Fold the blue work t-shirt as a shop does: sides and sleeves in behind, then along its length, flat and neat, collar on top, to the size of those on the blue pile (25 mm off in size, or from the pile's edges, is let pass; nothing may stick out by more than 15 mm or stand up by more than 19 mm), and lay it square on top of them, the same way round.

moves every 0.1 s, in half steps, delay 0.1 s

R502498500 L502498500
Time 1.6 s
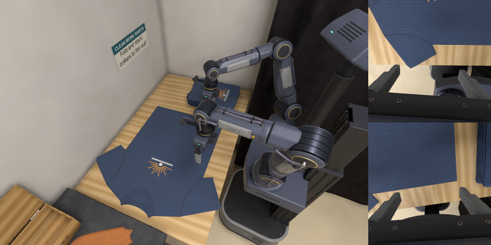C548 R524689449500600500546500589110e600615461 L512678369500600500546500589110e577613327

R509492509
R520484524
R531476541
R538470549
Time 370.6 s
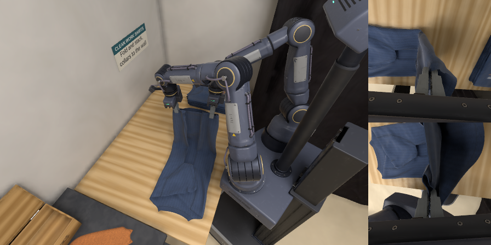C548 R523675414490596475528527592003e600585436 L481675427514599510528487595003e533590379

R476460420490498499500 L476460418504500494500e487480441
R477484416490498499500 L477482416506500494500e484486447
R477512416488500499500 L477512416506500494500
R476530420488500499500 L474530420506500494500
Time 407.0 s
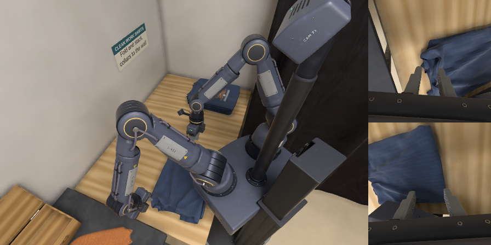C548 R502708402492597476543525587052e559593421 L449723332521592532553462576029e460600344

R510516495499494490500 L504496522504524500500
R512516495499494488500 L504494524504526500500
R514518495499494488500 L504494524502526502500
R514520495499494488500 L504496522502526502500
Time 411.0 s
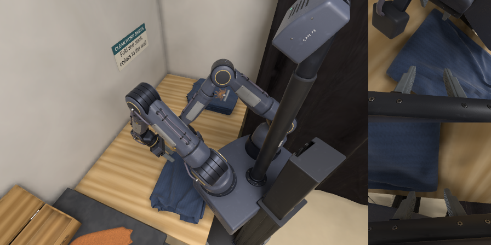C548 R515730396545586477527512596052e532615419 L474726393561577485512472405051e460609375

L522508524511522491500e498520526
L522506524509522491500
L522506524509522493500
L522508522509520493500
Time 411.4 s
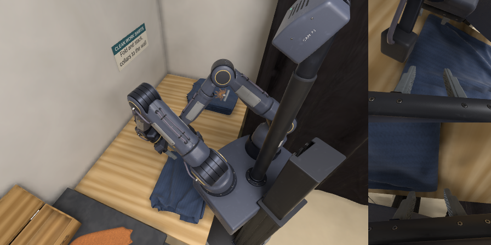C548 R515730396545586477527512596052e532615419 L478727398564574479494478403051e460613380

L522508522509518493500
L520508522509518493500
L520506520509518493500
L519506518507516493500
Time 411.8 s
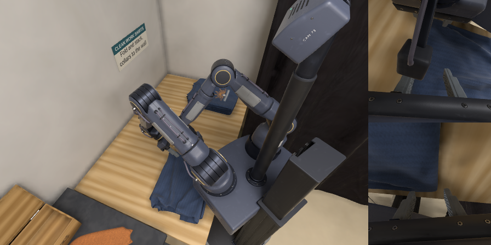C548 R515730396545586477527512596052e532615419 L482729402564573476481484403051e459617384

L513504509504510496500
hold
hold
L502498500500500500500
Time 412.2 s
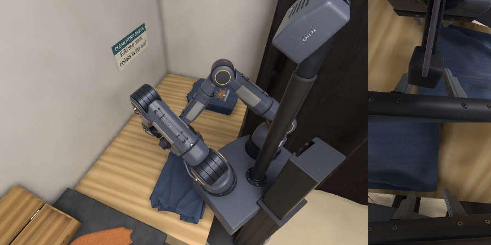C548 R515730396545586477527512596052e532615419 L484730405565571473473488404051e459619386

hold
hold
R502502500 L502502500
R502506500 L502506500
R502512500 L502510500
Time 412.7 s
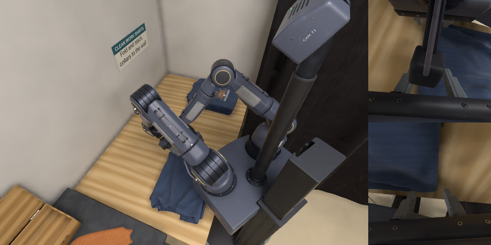C548 R515731396545586477527512596052e532616419 L484731405565571473473488404051e459619386

R504516500 L502514500
R504520498 L504520498
R502524498 L504524498
R500526498500502500500 L502524500
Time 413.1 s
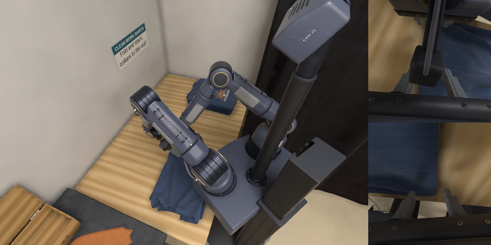C548 R515734396545586476527512596052e531618419 L484734405565571473473488404051e458622388

R502526500 L500524500500502500500
R502526498 L502526498
R502526498 L502524498
R502522496 L502520496
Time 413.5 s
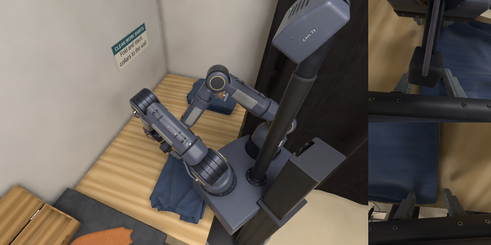C548 R515739396545586476528512595052e528622419 L484739405565571472472488405051e456626390

R500518496 L500516496
R500514496 L500512496e501508508
R500508498 L500508498
R502504500 L502504500
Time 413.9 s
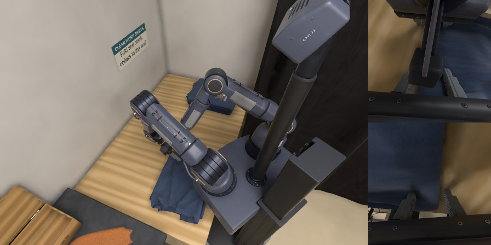C548 R514744395545586476528512595052e526625419 L484743404565571472472488405051e455629391

hold
hold
hold
R502498498500500500497 L502498500500500500497
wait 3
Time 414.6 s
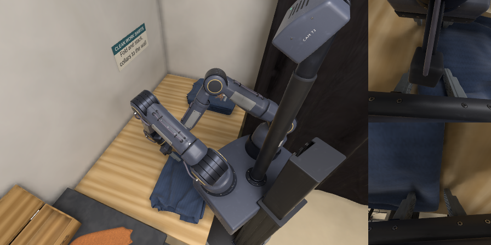C548 R514744395545586476528512595052e526626419 L484744404565571472472488405051e456630392

R502500500500500502497 L502500498500500502497
L502500498500500502497
R504500500500500500497
L504498500502500500497
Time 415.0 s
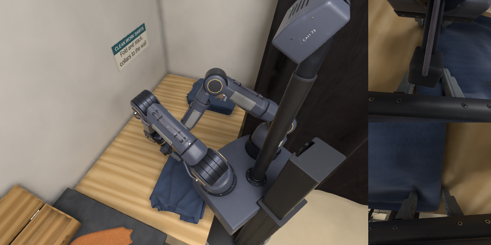C548 R514744395545586476527512595046e526626419 L484744404564571472472487405046e456630392

R502498500500500500497
R502498500 L502498500500500500497
R502500500500500500497
L502500500500500500497
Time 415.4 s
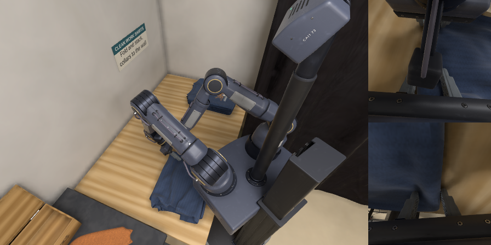C548 R514744395545586476527513595040e526626419 L484744404564571472472488405040e456629391

R502500500500500500497
L502498500500500500497
R502498500502500500497
L502498500500500500497
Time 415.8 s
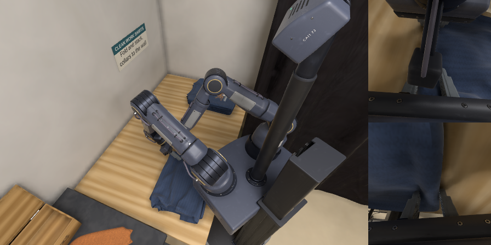C548 R514744395545586476528513595035e526626419 L484744404565571472472488405034e456630392

R504500498500500500497
L504500498502500500497
R502500500500500500497
R502498500 L502500500500500500497
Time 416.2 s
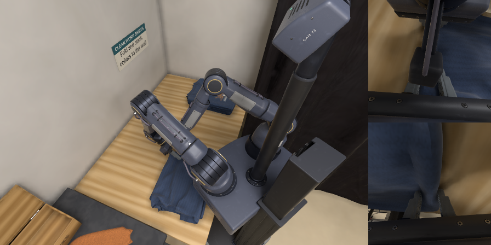C548 R514744395545586476528512595029e526626419 L484744404565571472472488405029e456630391

hold
hold
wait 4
R502500500500500502497 L502498498500500502497
hold
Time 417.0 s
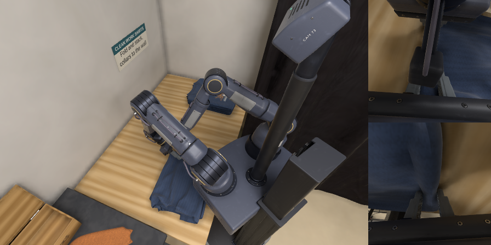C548 R514744395545586476528512595026e526626419 L484744404565571472472488405026e455630392

R502500498500500500500
R502500498500500500497 L502500500500500500497
hold
R504498500500500500497 L504500500500500500497
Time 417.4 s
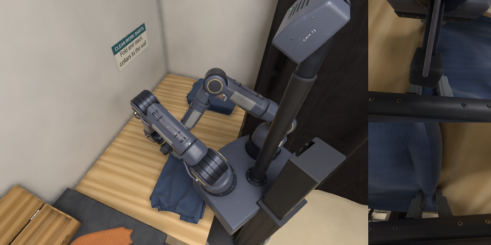C548 R514744395545586476527513595022e526626419 L483744404564571472472487405021e456629392

hold
R502500500500500500497 L502500498502500500497
R502500500 L502498498
R502500500502500500497 L502498498500500500497
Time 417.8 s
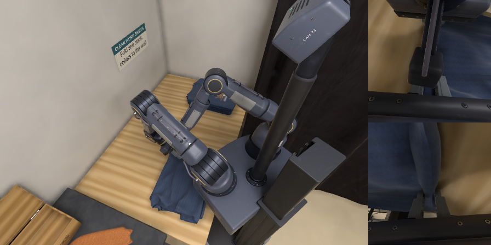C548 R514744395545586476527513595018e526626419 L484744404565571472472488405017e456630391

L502500500
R502500500500500500497 L502500500500500502497
hold
R502500498500500500497 L502500498500500500497
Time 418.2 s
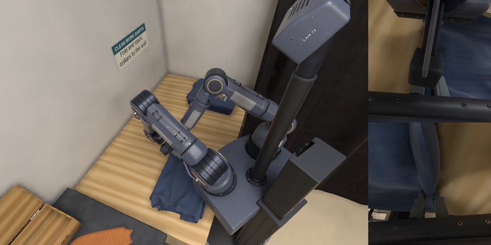C548 R514744396545586476527512595015e526626419 L484743404564571472472488405013e456629391

hold
R502500498500500500497 L502500500500500500497
hold
R504500500500500502497
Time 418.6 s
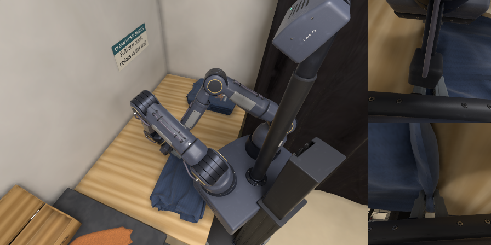C548 R514744395545586476527512595013e526626419 L484743404565571472472488405011e455630391

hold
L502502500500500502497
hold
hold
